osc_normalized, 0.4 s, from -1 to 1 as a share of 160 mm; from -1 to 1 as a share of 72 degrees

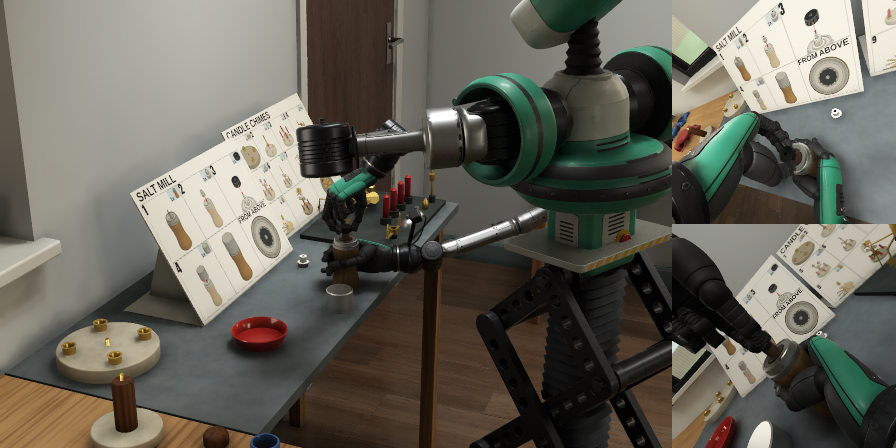R 427 284 65, 2 99 -10, 100 -2 4, 0, tips 15 36 121, 20 59 124, 5 40 115, -12 51 120, -27 93 108. L 424 244 141, 0 -2 -100, -49 -87 1, 19, tips 14 -29 124, 24 -63 125, 6 -63 125, -10 -43 56, -22 -42 51. Base. Camera -1098 1409 899, 75 -56 -37, -60 -80 0

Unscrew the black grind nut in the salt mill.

[0.000, 0.000, 0.000, 0.000, 0.000, 0.000, 1.00, -0.001, 0.001, -0.007, 0.002, -0.009, -0.010, 0.000, -0.005, -0.011, -0.001, -0.007, 0.000, -0.004, -0.025, 0.007, 0.002, 0.000, 0.002, 0.003, 0.003, 0.198, 0.93, 0.000, 0.000, 0.000, 0.000, 0.000, 0.000, 0.000, 0.000, 0.000, 0.000, 0.000, 0.000, 0.000, 0.000, 0.000, 0.000, 0.000, 0.000]
